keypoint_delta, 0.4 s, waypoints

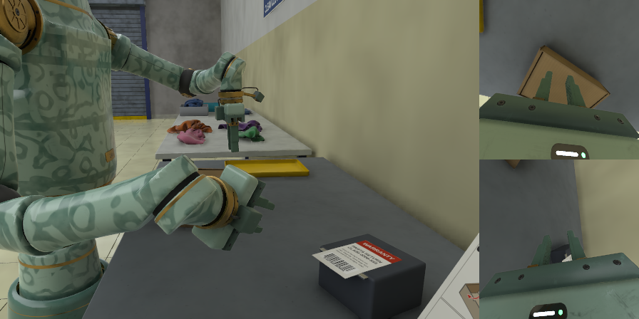R 33 224 552, 51 43 74, 48 -86 17, 32. L -18 191 979, 4 100 0, 22 -1 -98, 28. Base. Camera 353, 0 23 97, 100 0 0

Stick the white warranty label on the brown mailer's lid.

R500500501500499500500499500 L500500501500500501500500501 B518460539
